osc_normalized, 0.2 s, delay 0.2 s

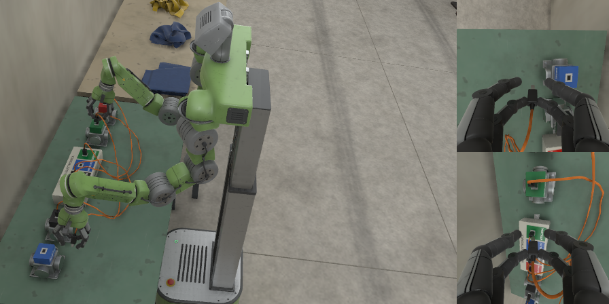R 529 -190 239, 28 8 -96, -96 -5 -29, 36, tips 18 -26 147, 18 26 146, -18 14 144, -18 -14 144. L 470 423 178, 11 14 -98, 99 -7 10, 36, tips 18 26 146, 18 -26 147, -18 -15 144, -18 14 144. Base. Camera 62 1324 1502, -6 -73 -68, -99 -3 12

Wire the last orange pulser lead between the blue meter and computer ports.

[0.141, 0.243, -0.077, 0.120, 0.120, -0.011, 0.43, 0.000, 0.000, 0.000, 0.000, 0.000, 0.000, 0.000, 0.000, 0.000, 0.000, 0.000, 0.000, 0.106, 0.034, -0.013, -0.190, 0.054, 0.013, 0.42, 0.000, 0.000, 0.000, 0.000, 0.000, 0.000, 0.000, 0.000, 0.000, 0.000, 0.000, 0.000, 0.000, 0.000, 0.000]
